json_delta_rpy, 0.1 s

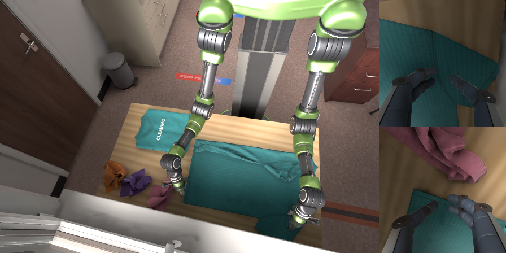R 637 -313 842, 0 0 -100, -88 -47 0, 18, tips 0 -17 144, 12 18 146, -12 18 146. L 680 242 840, 0 0 -100, 97 -23 0, 25, tips 0 22 145, 12 -20 147, -12 -21 147. Base. Camera 821 -90 2022, -41 -20 -89, -21 97 -11

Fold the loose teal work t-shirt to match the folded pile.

{"right": {"position": {"x": 1.0, "y": 0.9, "z": -0.8}, "rotation": {"roll": 0.0, "pitch": -0.2, "yaw": -0.7}, "grip": 0.16}, "left": {"position": {"x": 2.1, "y": -1.2, "z": -0.8}}}
